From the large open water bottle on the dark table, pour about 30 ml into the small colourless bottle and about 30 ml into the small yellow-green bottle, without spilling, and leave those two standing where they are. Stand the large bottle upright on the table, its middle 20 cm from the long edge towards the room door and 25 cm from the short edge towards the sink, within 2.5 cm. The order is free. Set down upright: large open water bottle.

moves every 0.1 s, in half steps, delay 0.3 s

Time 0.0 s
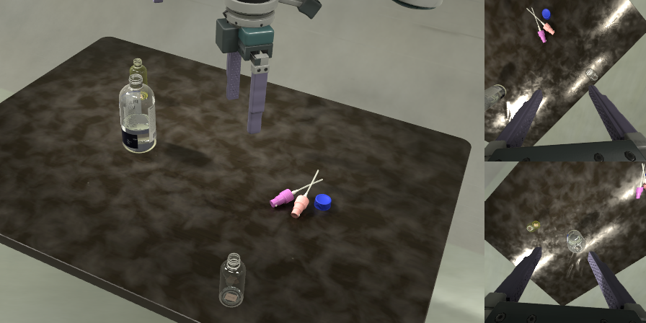C539 R464612511500600500533500406080e469566565 L506620426500600500533500406080e561568434

hold
R499500498 L498504505503498501500
R500498496498500501500 L497510513504492503500
R500494491496500500500 L492520529508484503500
R500490487493500499500 L485532546513474504500
R499488480488500499500 L478542558519466506500
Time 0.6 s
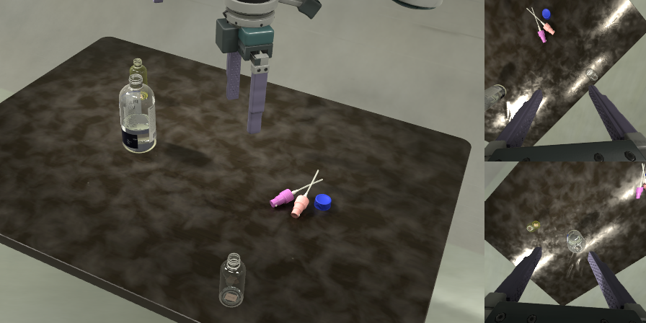C539 R464612511500600500533500406080e469565565 L506621426500600501534501406080e561568434

R500484473487500500500 L477544561522464509500
R501482470485500501500 L477542561522464509500
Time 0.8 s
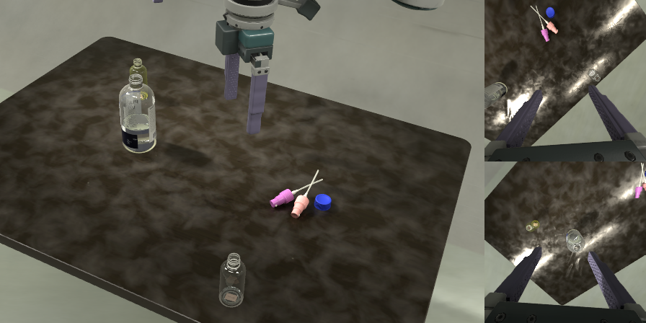C539 R464611510500600499533499406080e469565565 L506623429499600503539503408080e561569434

R501480466485500501500e504504494 L476540559522464507500
R500480464482500500500e503510492 L475538560522464507500
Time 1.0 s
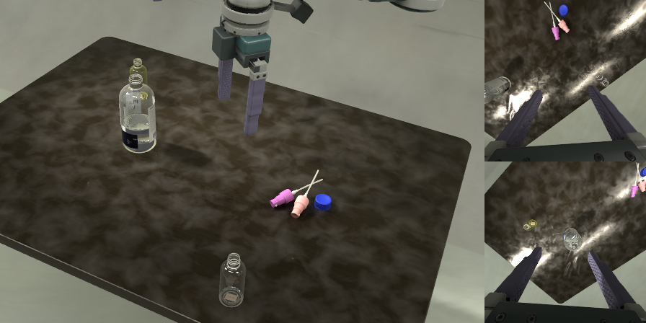C539 R464610508500600495533495406080e469565565 L503627434496600509549510414080e561570434

R501478462480500501500e502508495 L474538558523464506500
R498476461480500501500e503502492 L474536558523464506500
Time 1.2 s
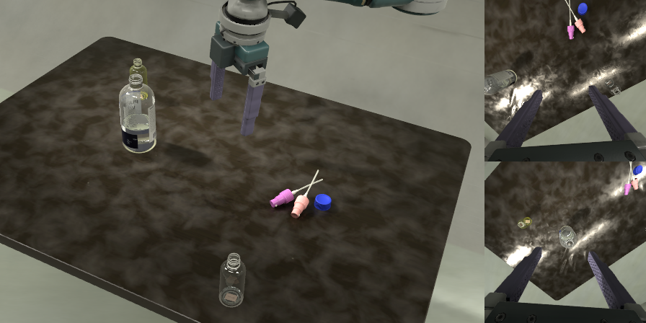C539 R464608506500600490533491406080e469565564 L501631440492598515559517421080e562571434

R498476461480500501500e503500492 L472534555523464506500
R500478460479500499500e503506492 L473534552523464506500
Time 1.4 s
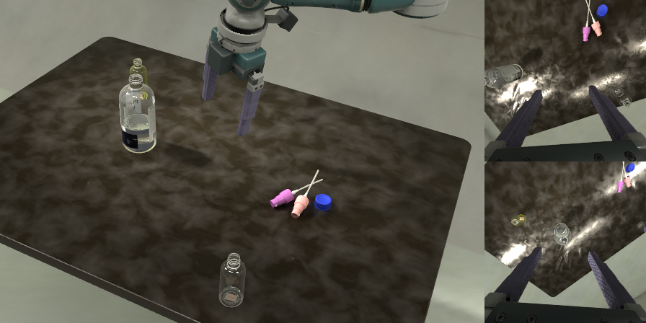C539 R464606502500599485533485407080e470566563 L499634446488597521567523430080e562572434

R501476462479500499500 L472532550523464506500
R501476463482500500500 L474532549525464505500
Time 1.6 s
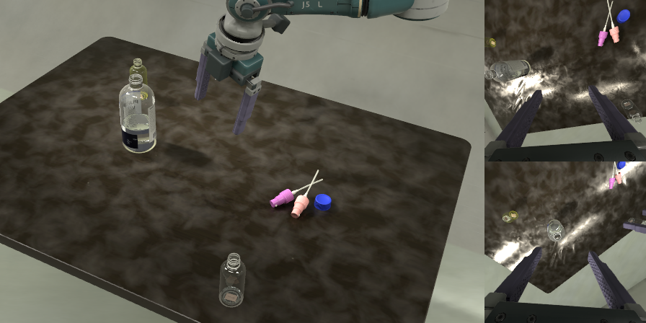C539 R464604499499598478533480408080e470566563 L496638451484595526574529440080e561573434

R498478465482500500500 L474528549525466505500
R499480467485500501500 L473528548525466505500
